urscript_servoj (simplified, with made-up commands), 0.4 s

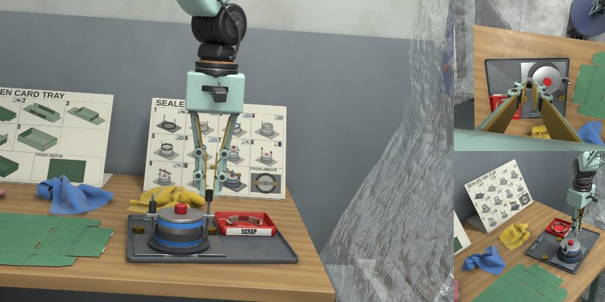R joints 43 45 89 0 46 -43, 659 -592 148, 1 -1 -100, 1 100 -1, 15. Torso joints 143. Camera -554 -596 451, 98 -2 -18, -1 -100 7
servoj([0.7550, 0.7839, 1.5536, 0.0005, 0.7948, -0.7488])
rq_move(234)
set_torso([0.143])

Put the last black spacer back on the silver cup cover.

servoj([0.7550, 0.7940, 1.5621, 0.0006, 0.7756, -0.7490])
rq_move(242)
